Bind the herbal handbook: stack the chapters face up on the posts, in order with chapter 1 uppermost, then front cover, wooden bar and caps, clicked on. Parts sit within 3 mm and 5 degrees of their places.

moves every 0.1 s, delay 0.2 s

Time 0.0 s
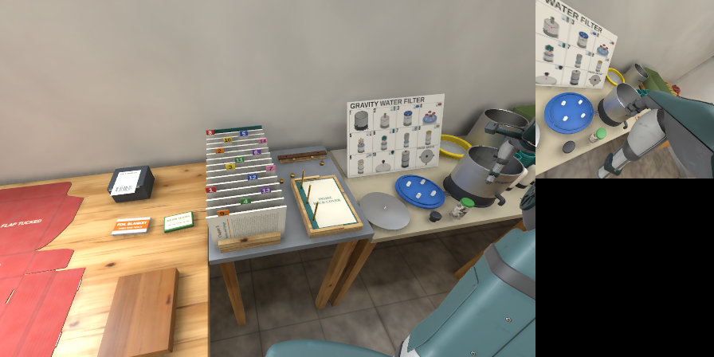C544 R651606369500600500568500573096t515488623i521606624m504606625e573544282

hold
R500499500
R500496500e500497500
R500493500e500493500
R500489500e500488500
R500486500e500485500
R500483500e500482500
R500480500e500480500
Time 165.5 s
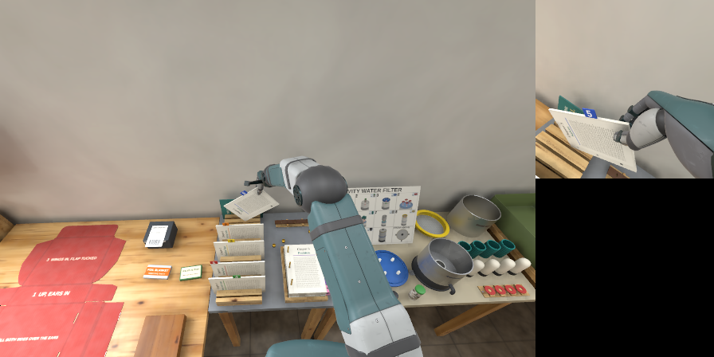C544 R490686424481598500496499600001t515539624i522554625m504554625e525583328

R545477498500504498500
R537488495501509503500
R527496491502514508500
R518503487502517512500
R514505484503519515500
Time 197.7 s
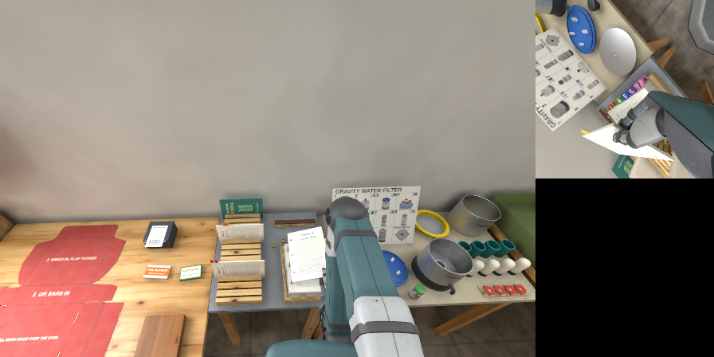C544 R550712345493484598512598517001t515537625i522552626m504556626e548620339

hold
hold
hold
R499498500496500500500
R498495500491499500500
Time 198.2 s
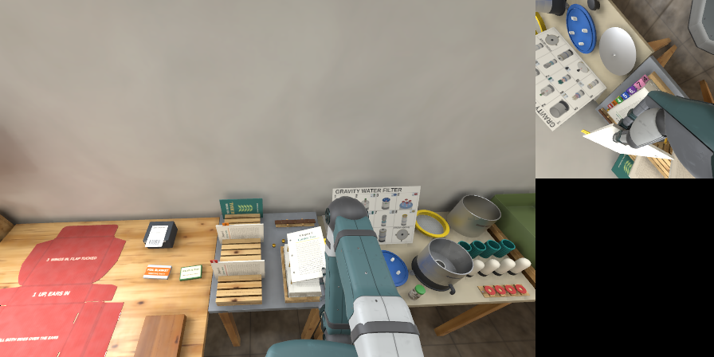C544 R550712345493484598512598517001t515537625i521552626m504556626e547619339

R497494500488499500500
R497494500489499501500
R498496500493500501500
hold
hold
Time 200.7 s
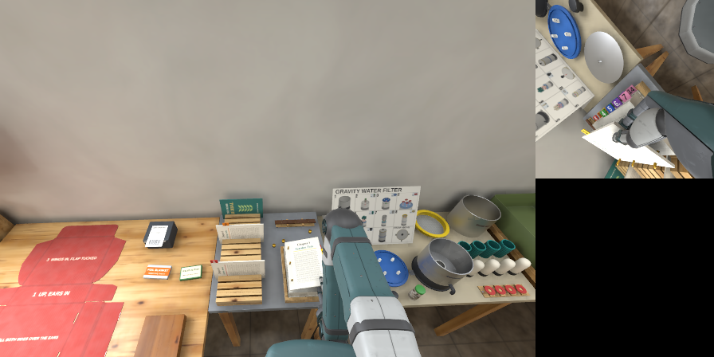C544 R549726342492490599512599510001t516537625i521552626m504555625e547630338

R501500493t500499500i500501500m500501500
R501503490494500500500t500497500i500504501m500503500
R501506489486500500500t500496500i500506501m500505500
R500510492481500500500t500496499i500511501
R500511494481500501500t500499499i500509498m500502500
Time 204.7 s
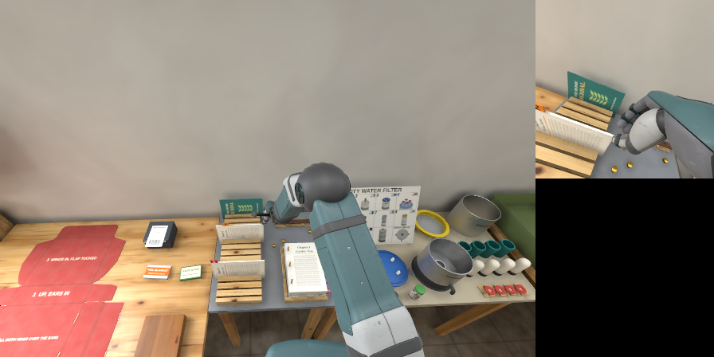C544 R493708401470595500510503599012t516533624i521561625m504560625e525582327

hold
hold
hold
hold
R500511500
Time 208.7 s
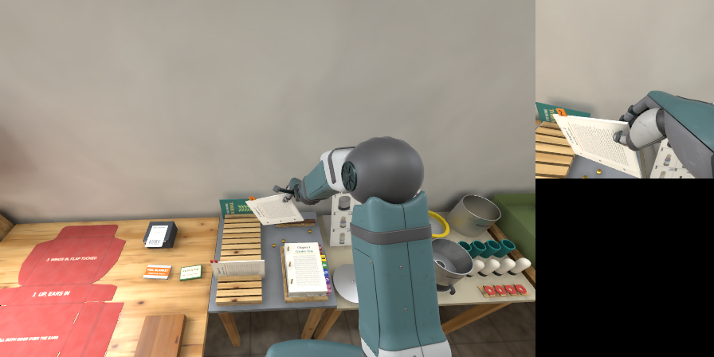C544 R516672399463592514532499595000t516538624i521554625m505553625e537556310

R513500485503519518500
R513498485504518518500
R513497483504518519500
R513497482504518520500
R513496482504517520500
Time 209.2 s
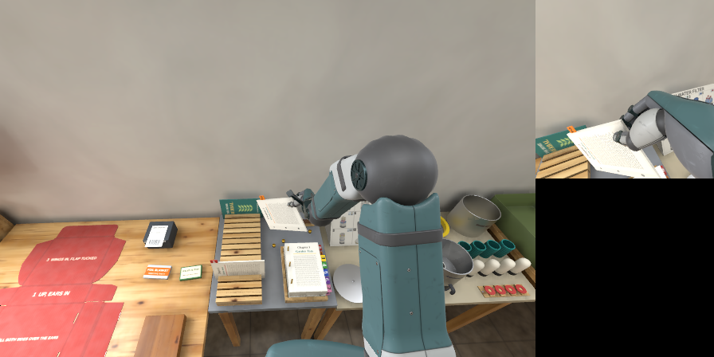C544 R522671392444575535561508579000t516538624i521554625m505553625e540554308

R514496482504517520500
R514499482504517520500
R513504482503516521500
R512511483501516521500
R512517484500516521500
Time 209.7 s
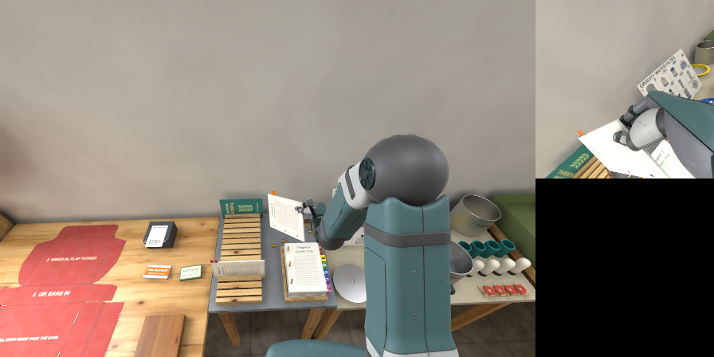C544 R529669384436550558576528559001t516538624i521554625m505553625e542553307

R512519484500516521500
R513519483500516521500
R513518482500516522500
R512517481500516522500
R512516480500516522500
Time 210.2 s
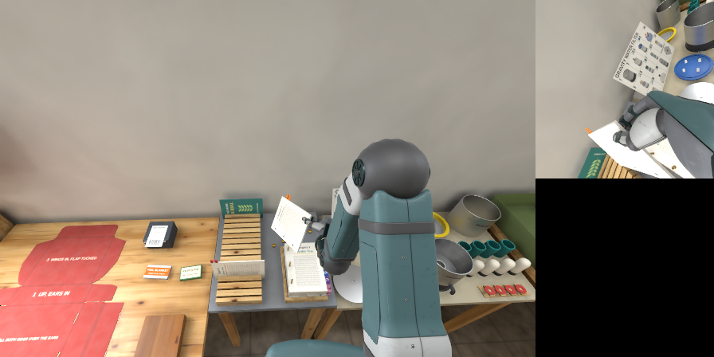C544 R535676376441526576573556538001t516537624i521554625m505553625e544560315

R513515479501515522500
R513516478501515522500
R512518477501515522500
R511523478501515522500
R511529477502515522500
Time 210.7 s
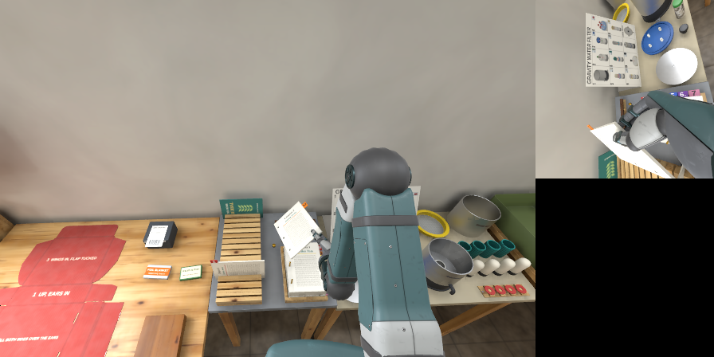C544 R542684366458506591554581520001t516537624i521553625m505553625e545571324

R510536476503514522500
R509540473503514522500
R507540471504512520500
R506537471504510516500
R504531476504506510500
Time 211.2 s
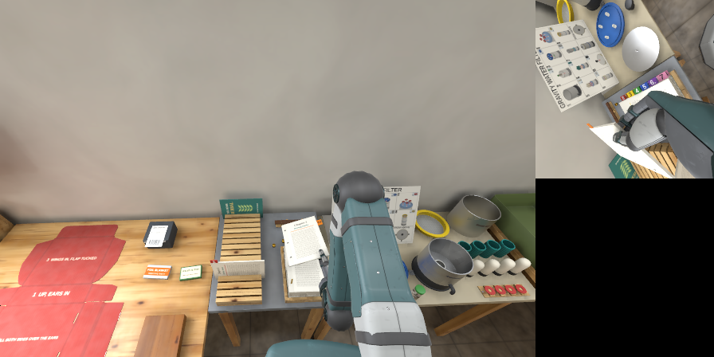C544 R549702352485489598521597514001t515537624i521553625m505553625e547602337

R502523483503503506500
R501513491
R500504496501500501500t502512496i499496499
R500500499
hold
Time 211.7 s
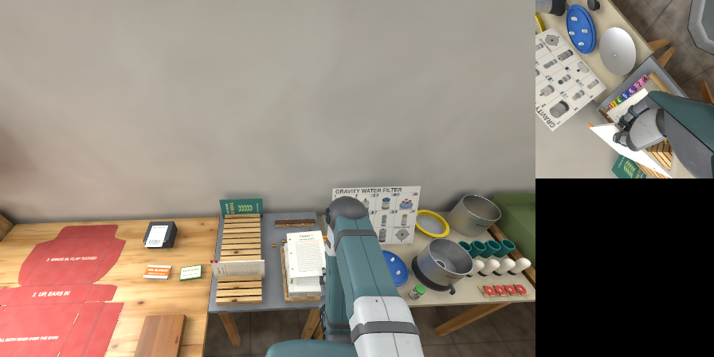C544 R550712345493484598512598517001t515537624i521553624m505553625e547619339

R499501500
R496507494498499500500
R494513489496498500500
R495511491496498500500
hold
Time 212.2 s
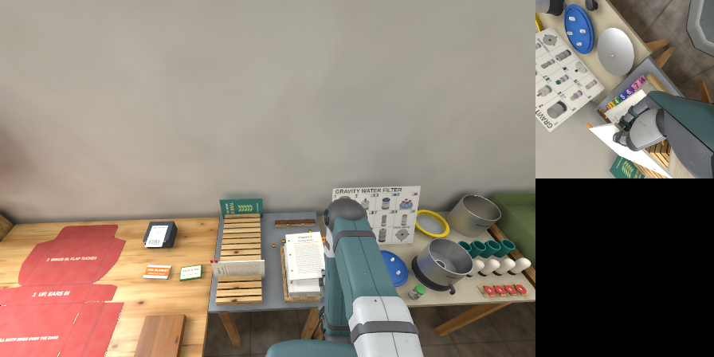C544 R549714343492485599512598515001t515537624i521553625m505553625e547621339

R499500500
hold
hold
R502500502501501500500
R505501503501502500500
R505505502
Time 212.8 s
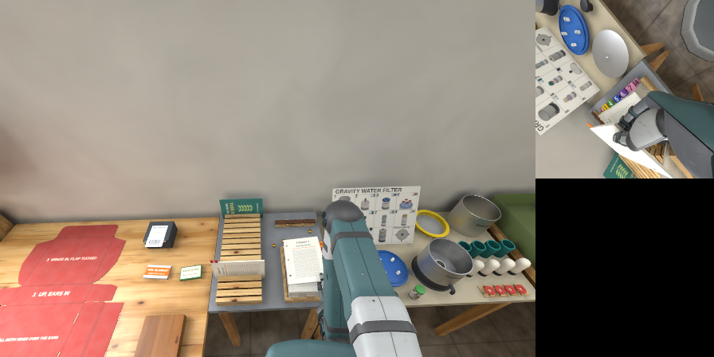C544 R548716342491488599512599513001t515537624i521553625m505553625e546622339

R502509500
R498509498
R496506497500499500500
R496504497500499500500
R496503497500499500500
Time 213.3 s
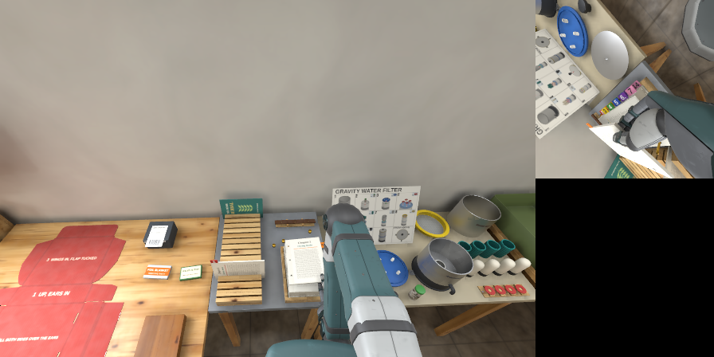C544 R549719342492488599512598513001t515537624i521553625m505553625e547625339

R499503499
R502502502
R504504503503499495500
R504506502506497491500
R504508501508496488500
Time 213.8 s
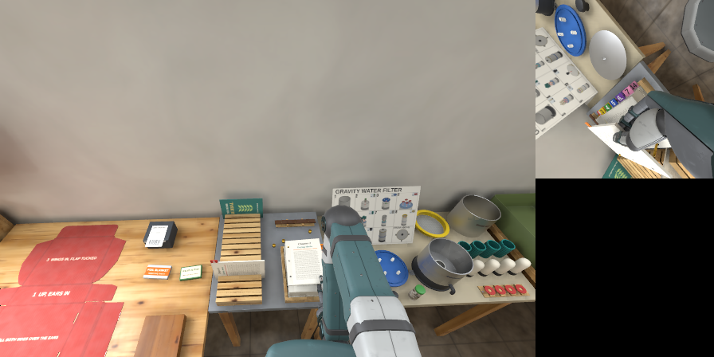C544 R549721342491488599512598513001t515537624i521553625m505553625e546627339

R504507501507497488500
R503504500505498492500
hold
hold
R500502496493500500500t502510497i500497499m500498499
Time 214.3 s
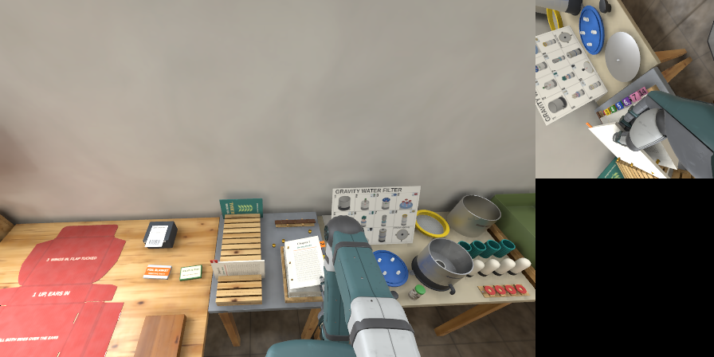C544 R550724342483480596528593524001t516537624i521554625m505553625e549636337

R500503492487500500500t501503499i500499500m500499500
R501505490482500501500t500499500i500501500m500501500
R501507490480501501500t500496500i500502499m500503499
R500510492480500501500t499496500i500503499
R500511494480500501500i500502500
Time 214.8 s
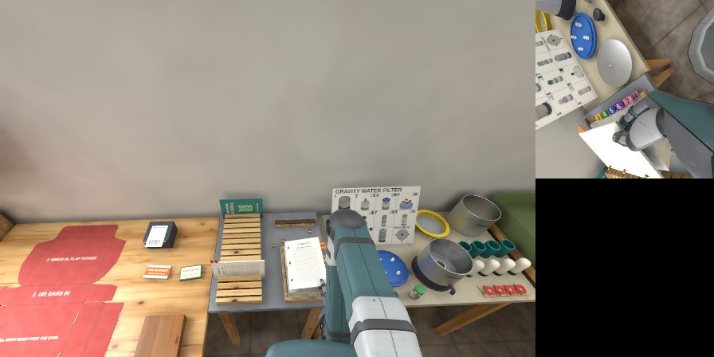C544 R550726340483498599528596507003t516536624i521556626m505554626e549630338

R500508496484500501500t500499500
R500504495489500501500t500499500i500501500m500503501
R501500485494500500500
R501497476498501500500
R501497480
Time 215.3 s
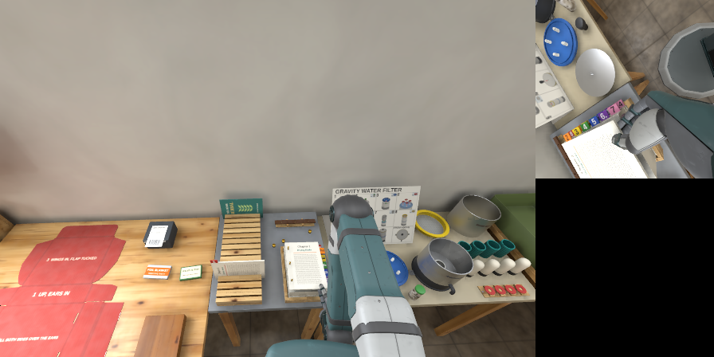C544 R550731336483524596526595481010t516533624i521559625m505558625e550618339

Ri500501500m500502500
R500500499500500500500
hold
R500497501
R500486506500497498500
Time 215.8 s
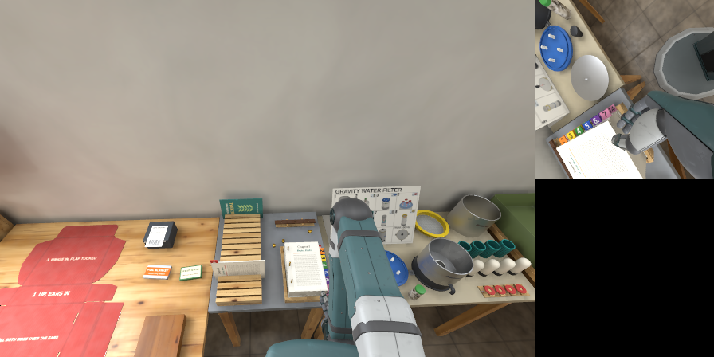C544 R551730330484525596526594480012t516533624i521560625m504560625e550620339

R499473512500494495500
R496467518500489491500
R492469521499484488500
R487476525499479484500
R484482528499475482500
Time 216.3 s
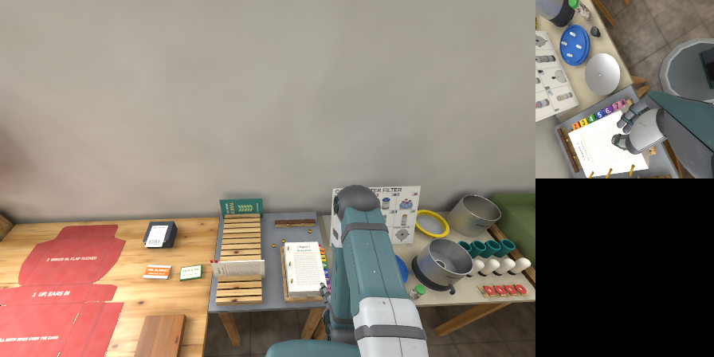C544 R549720335476527593537591483013t516533624i521560625m504560625e550608338

R481486528500473481500
R480486527500473482500
R479485525500473482500
R478484524500473482500
R478483522501473481500
